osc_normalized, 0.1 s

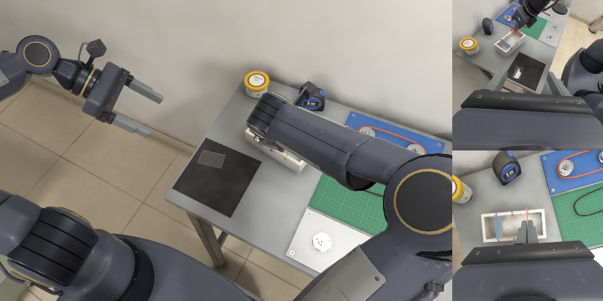R 524 -61 84, 47 -8 -88, -18 -98 0, 1. L 366 206 212, 22 -76 -61, -93 -35 10, 85. Camera 101 -177 751, 41 31 -86, 48 -87 -9

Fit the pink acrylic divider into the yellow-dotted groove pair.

[-0.003, 0.002, -0.005, -0.007, -0.012, 0.000, 1.00, 0.000, 0.000, 0.000, 0.000, 0.000, 0.000, -0.55]
